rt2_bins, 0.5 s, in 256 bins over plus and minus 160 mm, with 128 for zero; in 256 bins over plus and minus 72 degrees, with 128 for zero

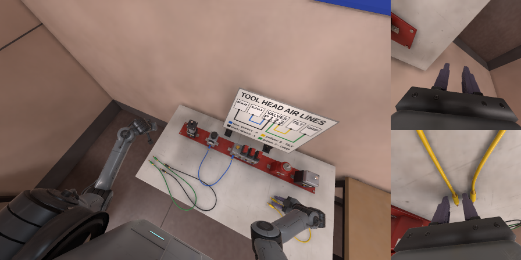R 357 -466 19, 9 40 -91, -97 24 1, 32. L 425 435 164, 34 22 -91, -52 86 1, 32. Base. Camera 214 25 948, 37 17 -91, 42 -91 0

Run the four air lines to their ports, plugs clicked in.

0 128 128 127 128 128 128 255 128 128 128 128 128 128 169 128 128 128
